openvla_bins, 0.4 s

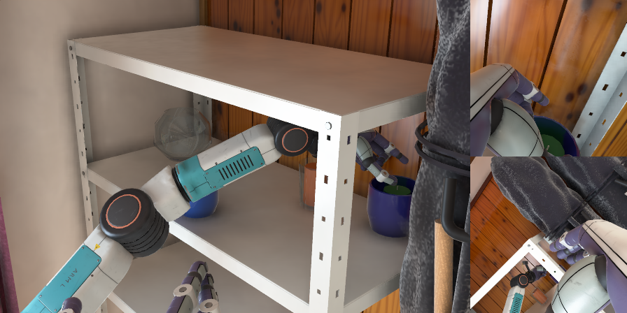R -83 117 483, -14 -40 91, 97 -25 4, 93, tips 15 -10 122, 21 103 119, 4 105 123, -13 105 119, -28 101 98. L 301 22 1050, 76 63 -14, -49 42 -76, 42, tips 15 -6 122, 15 -89 122, 6 -36 86, -9 -32 77, -18 -32 69. Camera 516, 0 -94 -35

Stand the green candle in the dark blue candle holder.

128 128 128 128 128 128 255 128 128 128 128 128 128 128 128 128 128 128 128 128 128 128 84 119 109 147 133 119 114 128 128 128 128 128 128 128 128 128 128 128 129 128 128 128
